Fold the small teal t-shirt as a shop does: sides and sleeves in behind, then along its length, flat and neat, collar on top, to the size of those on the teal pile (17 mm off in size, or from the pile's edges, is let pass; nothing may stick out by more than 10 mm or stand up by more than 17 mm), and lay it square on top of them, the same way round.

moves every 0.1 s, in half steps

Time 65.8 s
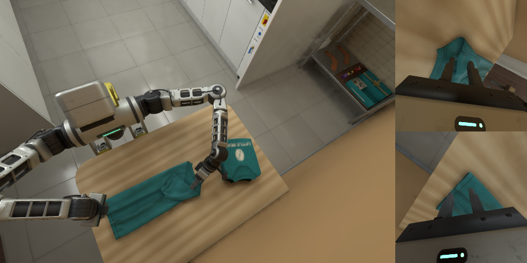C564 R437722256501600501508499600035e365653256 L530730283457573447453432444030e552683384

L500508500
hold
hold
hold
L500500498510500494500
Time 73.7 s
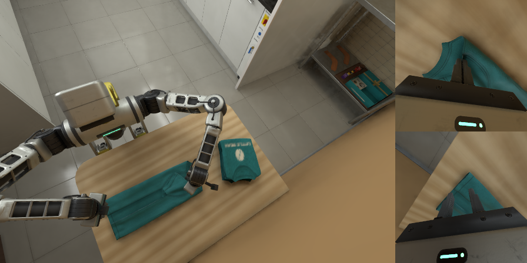C564 R437722256501600501508499600035e366652256 L529734285499600497444497417002e546665355

hold
L504502504500500500512
L508502510500500500523
L508502512
L506502512
L508502512
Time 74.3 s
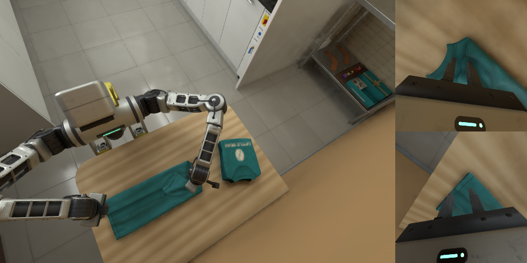C564 R437722256501600501508499600035e366652256 L531735287499600497444497417025e547665358

L508502512e500496512
L508502512
L508498512
L506490510
L502480504
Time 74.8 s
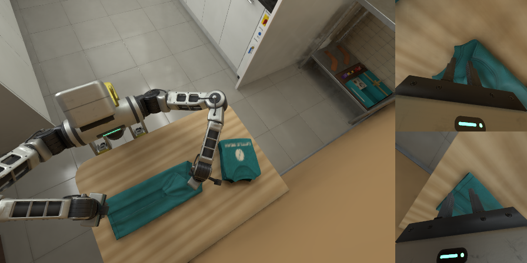C564 R437722256501600501508499600035e366652256 L533734290499600497444497417025e547665361

L496472494
L492472488500502500500
L486482488500508500500
L478494491502514500500
L470500489502520500500
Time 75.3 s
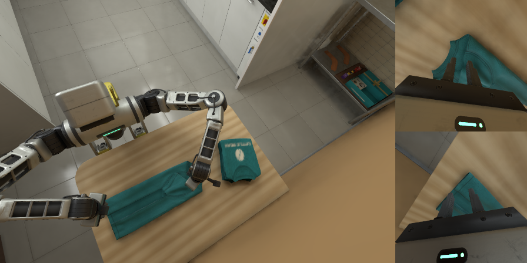C564 R437722256501600501508499600035e366652256 L530728288498600498439497421025e546663359

L466500487502524500500
L462500487502528498500
L460500487500528498500
L462498487500528500500
L466498487502526500500
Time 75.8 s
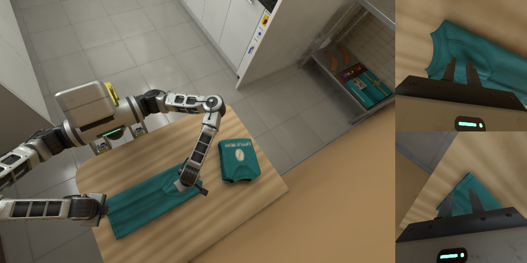C564 R437722256501600501508499600035e366652256 L521728285499600499423499437025e543662352

L470500487502522498500
L476500491502516500500
L486500494500510500500
L496500498
hold
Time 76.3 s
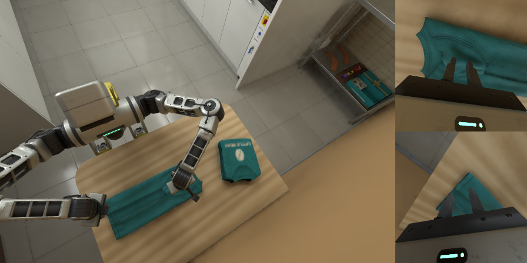C564 R437722256501600501508499600035e366652256 L514728282500600500413500450025e542661348

hold
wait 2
L500504500
L500510500e498496498
L500512500
L500510500
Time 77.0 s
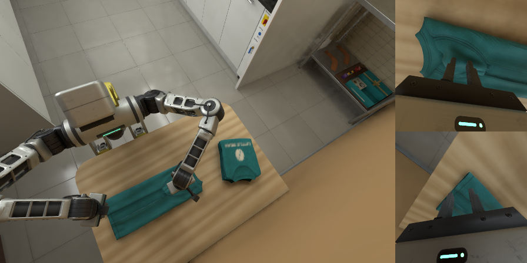C564 R437722256501600501508499600035e366652256 L514730282500600500413500450025e541661348

L500512500
L500510500500498500500
L500510500
L500510500
L500512500
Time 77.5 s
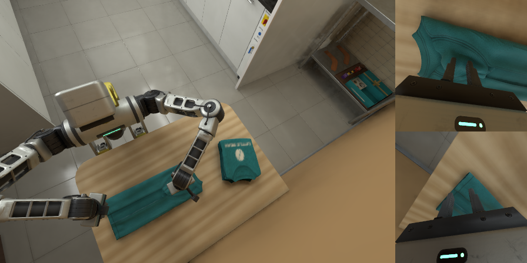C564 R437722256501600501508499600035e366652256 L514733282500600500414500449025e542662347

L500512500
L500510500
L500510500
hold
hold
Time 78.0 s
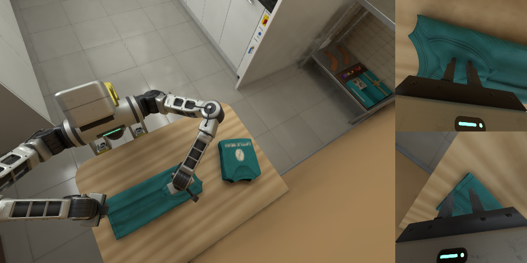C564 R437722256501600501508499600035e366652256 L514735282500600500414500449025e542663347

hold
R500500500498486502500 L500490500
R500500500498472502500 L500476500
R502502500498466500500 L498468498
R500502500500464500500 L494466496500500500503
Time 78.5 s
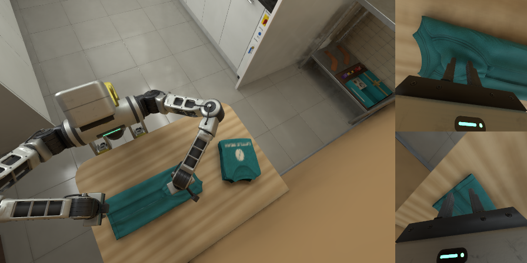C564 R437722256500600499490500600035e366653256 L514731282500600500414500449025e542661347

R500502502500464500500 L490466492
R500502502500464500500 L486470486
R500502504500464500500 L482484485
R500504504500466500500e500502500 L480496485
R500504504500466500500 L477502483
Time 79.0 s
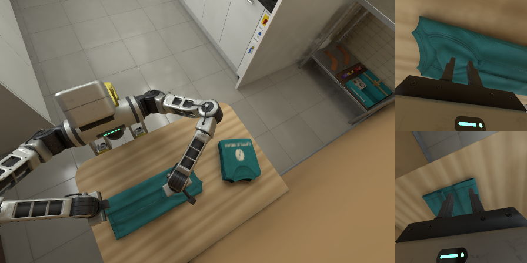C564 R437723256500600499457500590035e366655255 L510725279500600500414500449028e539659344

R500504504500464500500 L475502481
R500504504500464500500 L473502479
R500504504500466500500 L471502479
R500504504500466500500 L469504477
R500506504500466500500 L467504475e475492469
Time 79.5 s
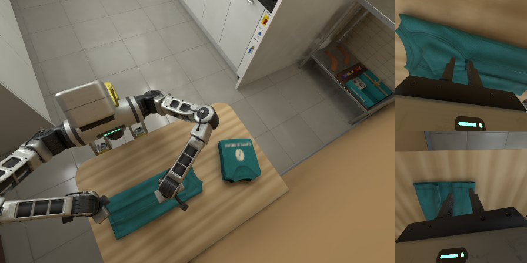C564 R437724258500600499429501571035e366657253 L502726273500600500414500449028e534659336

R500504506500466500500 L465502473
R498504506500464500500 L463502471500500500503
R498506504500464500500 L463504471
R500506504500466500500e502502498 L461504471
R500506506500466500500 L461502469
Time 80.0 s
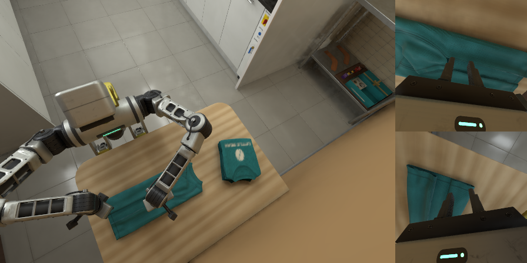C564 R437726259500600499410501543035e365659252 L492726265500600501414501449031e527658327

R500506506500464500500 L459504469
R500506506502464500500 L459504469
R500504506500466500500 L459502469
R500504506500466500500 L459502469
R500506506500466500500 L459504469
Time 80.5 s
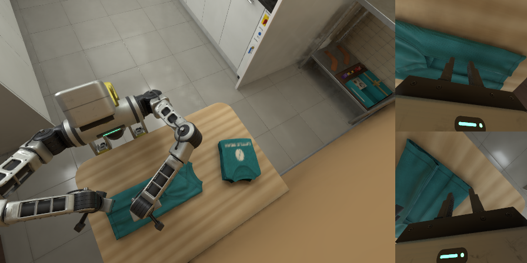C564 R437727261500600500401500510035e366662251 L481727257500600501414500449031e517660318

R500506504500466500500e502502500 L459504467
R500504504500464500500 L461504469
R500504504500464500500 L461504471
R500504504500466500500 L461502469498500500503
R500504504500466500500 L461502471
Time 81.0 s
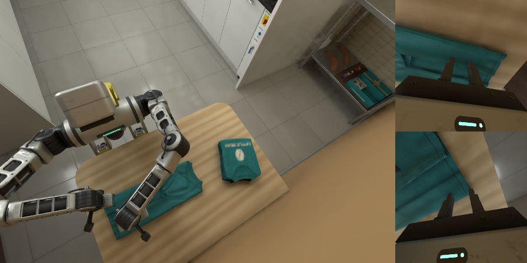C564 R437728262500600500403500477035e366663250 L470728248500600500414500449034e506664310

R500504506500464500500 L463504473
R498504504500464500500 L465504473
R498504504500468500500 L467502473
R500502504500482500500e502498500 L469502475
R502502502500494500500 L471504479
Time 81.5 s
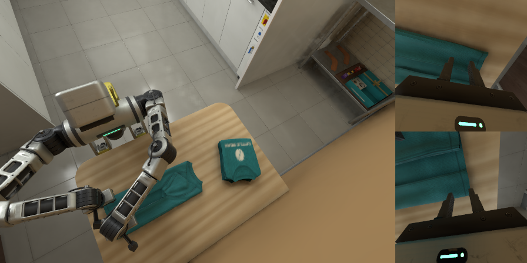C564 R437729263501600500413500450035e366665250 L460729241500600500414500449034e494668304

L471502479
R500502502 L473502481
L477502483
L482502485
L490502490
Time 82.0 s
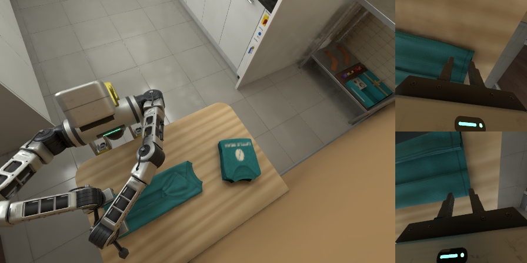C564 R437730263501600500414500449035e366664250 L453729236500600500414500449034e483672301

hold
R500500500
hold
R500502500 L500500500
R500506500 L500506500
R500512498 L500512502
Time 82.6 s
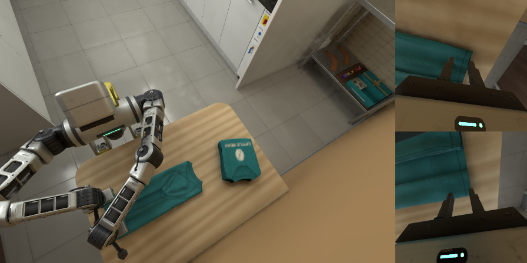C564 R437730263501600500414500450035e366665250 L453730235500600500414500449034e483673301

R502516498 L502516502500500502500
R502518500 L502518502
R502516500500500502500 L500518502
R502514498 L498514502
L500508500
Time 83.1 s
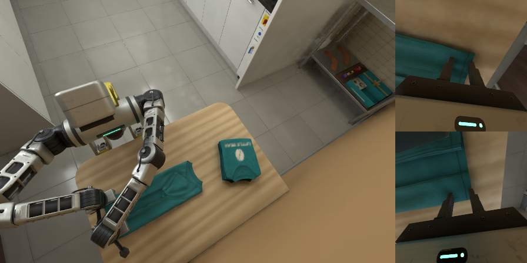C564 R437734263500600500414500450035e368666249 L453735236500600500414499449034e485674301

hold
hold
hold
R500502500 L500500500
L500504500
R500504500 L500506500
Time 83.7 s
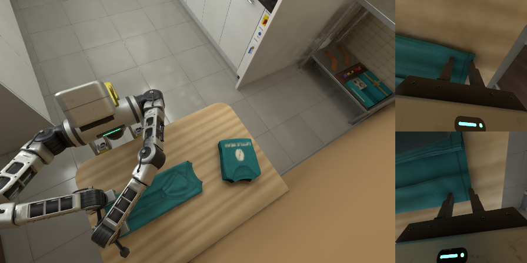C564 R437735263500600500414500450035e368667248 L453735236499600500414499449034e485675301

L500508500
R500502500 L500508500
R500504500 L500508500
hold
R500504500
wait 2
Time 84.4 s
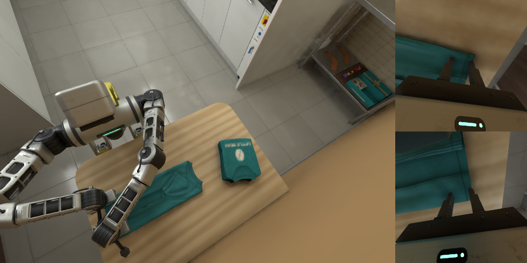C564 R437736263500600500414500450035e368667248 L453736236499600499414499449034e485675301

R500502500502500500493 L502508500502500500495
R502504502 L504508502
R506504502500500500497 L506506504500500500490
R506504502 L506506504
R506504502500500500495 L506508504502500500497
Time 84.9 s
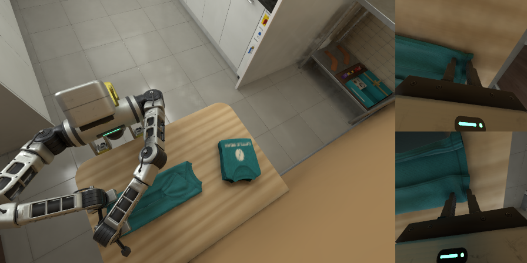C564 R438736264500600500414500450026e369667248 L454736236499600499414499449024e486675301

R506504504 L506506504
R504506504502500500496 L506506504502500498496
R504506502 L506508504
R504504502502500500496 L506508504500502500495
R504504502 L506506504
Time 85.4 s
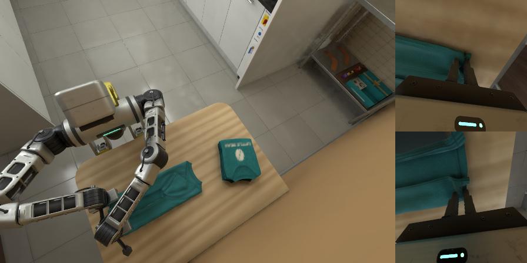C564 R439736264500600500414500449014e370667248 L455736237499600500414499449013e488674301

R504506502500500500495 L504506502502500500496
L504508502
R502504502 L504508502500500498495
hold
L502508502502500500500
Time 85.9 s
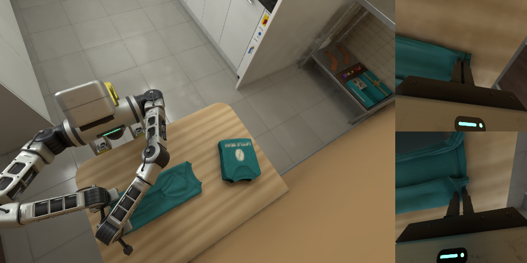C564 R440736265500600500414500449009e371667248 L456736237500600499414499450003e489674302

hold
R500506500
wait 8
R500504500
hold
hold
hold
R502506500
hold
hold
hold
hold
R500504500
hold
R500506500
hold
hold
hold
hold
R500504500
hold
hold
R500506500
hold
hold
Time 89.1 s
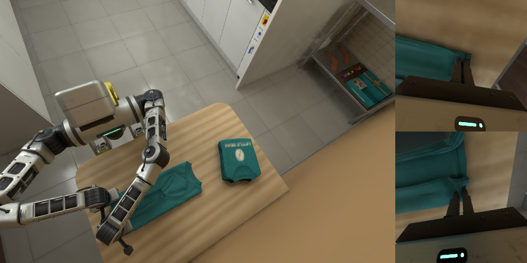C564 R440736265500600500414500449009e371667248 L456736237499600500414499449003e489674301

hold
R500504500
hold
hold
R500506500
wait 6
R500504500
hold
hold
R500506500
hold
hold
hold
hold
R504484502502500500500 L504488502
R506464504 L508466504502500498500
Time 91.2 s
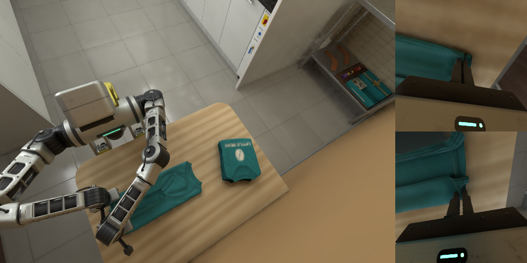C564 R440733265500600500414500449008e371666248 L457734238500600500414500449003e489673302

R510458506502500500495 L510456506500500498490
R512460508 L512458506500500500500
R516462508 L516462508
R516464510 L518462509
R518464511 L518466511502500500500
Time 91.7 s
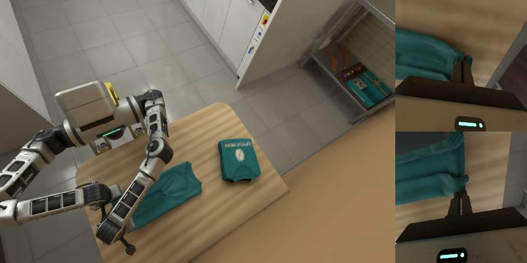C564 R444722267500600501414500449005e374662249 L461723240500600501414500449003e492667304

R520466511 L518466511
R522468511e520476509 L520468511502500502500
R518472511 L520470509502500502500
R512482508 L512482508
hold
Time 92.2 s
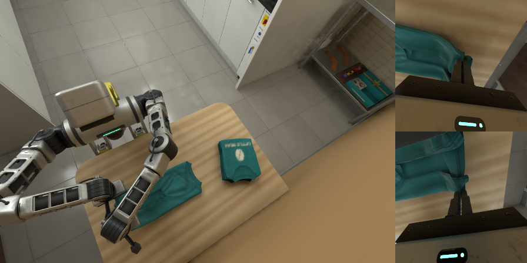C564 R449715270500600501414500449005e379657251 L465716242499600502414500449003e496663307

hold
hold
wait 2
R510488504498500500500 L510488504502500500500
R520476509 L520474509
R526472513 L524468513502500502500
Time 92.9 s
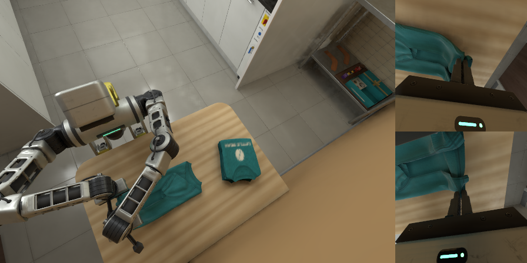C564 R452712271500600500414500449005e381655252 L468712244499600503414501449003e497662307

R526474513 L524472515
R526474515 L526474515502500502500
R527474517 L528472515
R529474517 L528474515504500502500
R531476517500500498500 L529476517
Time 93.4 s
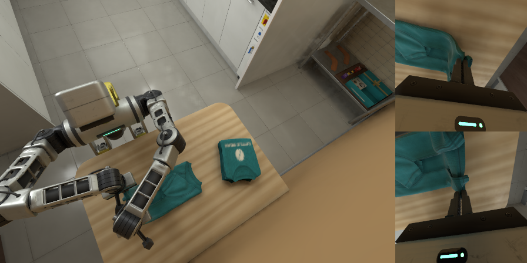C564 R459705275500600500414500449005e389651255 L474706247497600505414500449003e503658311

R531478517 L531478517
R531478517e531484517 L533478519502500500500
R533480519e533484519 L533480519504500502500
R535482519 L533482519504500502500
R535484519500500498500 L535482521504500500500
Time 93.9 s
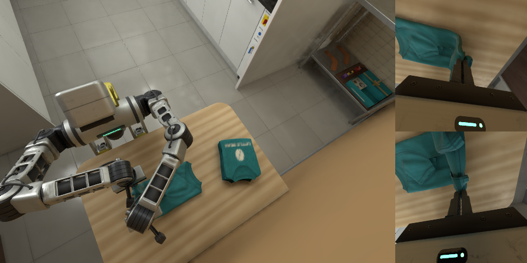C564 R467699280500600500414500449005e398648259 L483700253496600508414501449003e509656316

R537486521502500498500 L537484521
R539488523502500498500 L539488521504500498500
R539492523502500496500 L539492521
R539498521 L539498523504500498500
R539502521 L539504523
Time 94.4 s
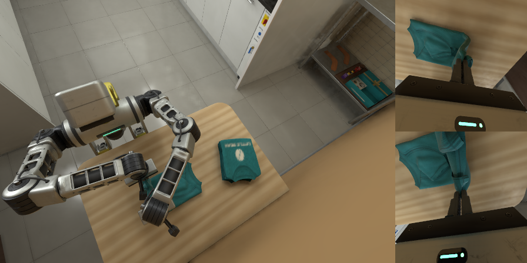C564 R479697286502600501414503449005e408647263 L495697259497599511414504449003e516654321

R539508521502500496500e533498517 L539508521504500498500
R537512521 L537510521
R535514521502500496500 L535514519502500498500
R535516521 L535516519502498498500
R533516519502500496500 L533516519504498498500
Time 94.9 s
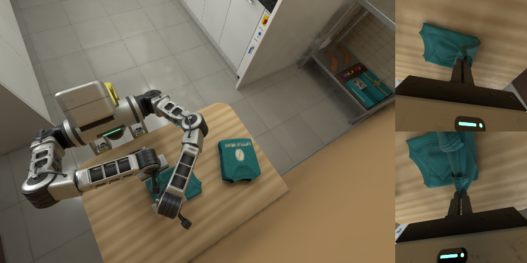C564 R489700292505600503414506449005e417648267 L505701265499599513414506449003e523655326

R533518517502500496500 L533518519504500496500e517500518
R531520517502500496500 L533520517
R529520517502500496500 L531518517502500498500
R529520517502500496500 L528520515502500496500
R528522515502500496500 L526522515
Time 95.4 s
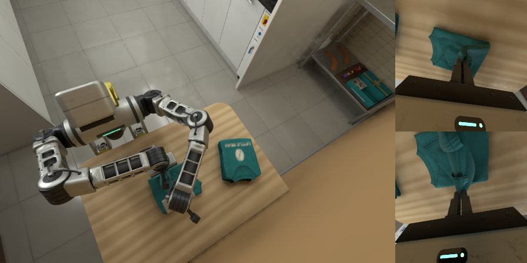C564 R497705296508600504414509449005e424652270 L513705269502599515414509449003e528656330

R526524515 L526524515502500496500
R526524515502500498500 L526526515
R524526513502500496500 L524526513502500498500
R524526511502500496500 L524524513502500496500
R522528513502500496500 L522526513
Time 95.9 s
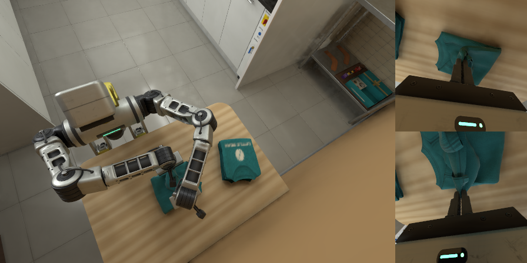C564 R504712300510599506414512450005e430656272 L520712273505598517415513450003e533659334

R522528513 L522528513502500498500
R520528511502500498500 L520530511502500498500
R520530511502500498500 L520530509
R518532511502500498500e514512510 L520530509500500498500
R516532510 L518532509
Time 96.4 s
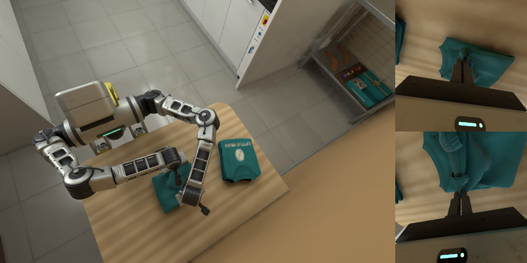C564 R510721304512599507415514450005e435660274 L526722277506598518415515450003e537662337

R514534508500500498500 L514534508502500498500
R514536508 L512536508
R512536506502500498500 L510536506500500498500
R508534504 L510534504
R504520502 L504522502
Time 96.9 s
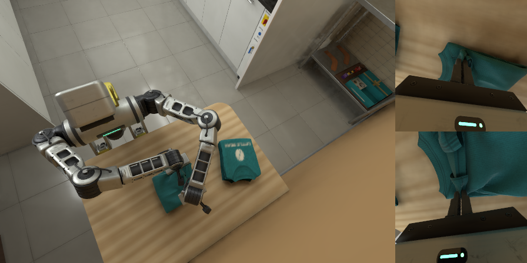C564 R513730305514599508415516450005e439665275 L529730278507598519415516450003e539667338

R500508502
hold
hold
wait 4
R498490498 L498488498e494488498
R496478498 L496476498
